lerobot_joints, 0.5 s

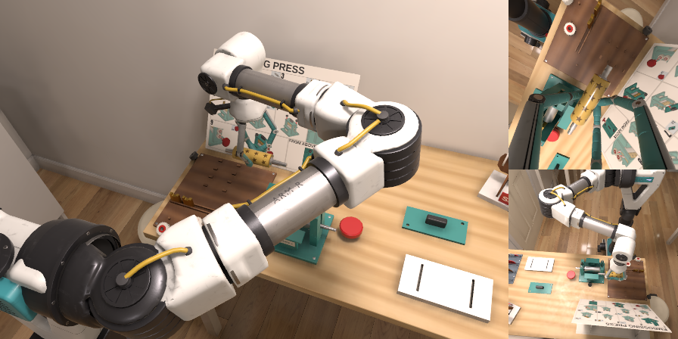R joints 103 44 -101 117 95 -83 74, 533 -142 157, 1 0 -100, 100 -4 1, 21, tips 0 -27 198, 4 11 194, -3 11 194. Torso joints 373. Base. Camera -126 -468 936, 59 30 -75, 35 -93 -9
{"j1.pos": 102.7, "j2.pos": 43.8, "j3.pos": -100.8, "j4.pos": 117.0, "j5.pos": 95.1, "j6.pos": -83.4, "j7.pos": 74.5, "grip.pos": 12, "thumb_x.pos": 0.0, "thumb_y.pos": -27.1, "thumb_z.pos": 198.1, "index_x.pos": 3.8, "index_y.pos": 11.2, "index_z.pos": 193.7, "middle_x.pos": -3.2, "middle_y.pos": 11.2, "middle_z.pos": 193.6, "t1.pos": 372.6, "forward.pos": 0.0, "left.pos": 0.0, "turn_left.pos": 0.0}

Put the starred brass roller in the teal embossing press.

{"j1.pos": 107.3, "j2.pos": 60.9, "j3.pos": -100.6, "j4.pos": 128.2, "j5.pos": 97.7, "j6.pos": -88.0, "j7.pos": 68.7, "grip.pos": 30, "thumb_x.pos": 0.0, "thumb_y.pos": 22.3, "thumb_z.pos": 177.3, "index_x.pos": -32.2, "index_y.pos": -18.7, "index_z.pos": 168.3, "middle_x.pos": 32.4, "middle_y.pos": -18.7, "middle_z.pos": 169.0, "t1.pos": 371.1, "forward.pos": 0.0, "left.pos": 0.2, "turn_left.pos": 0.0}
